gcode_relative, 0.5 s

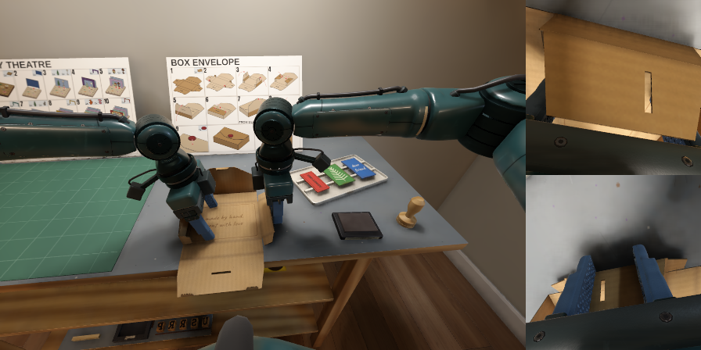R 427 -71 27, 0 -5 -100, -100 1 0, 40. L 430 75 15, 0 -25 -97, 100 0 0, 80. Base. Head -6 38. Camera 113 -10 373, 78 -8 -61, -10 -99 0

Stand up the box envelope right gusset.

T1 G91 G1 X0.5 Y42.2 Z6.8 A7.1 B0.0 C0.3 S39.7
T2 G91 G1 X0.0 Y0.0 Z0.0 A0.0 B0.0 C0.0 S80.3
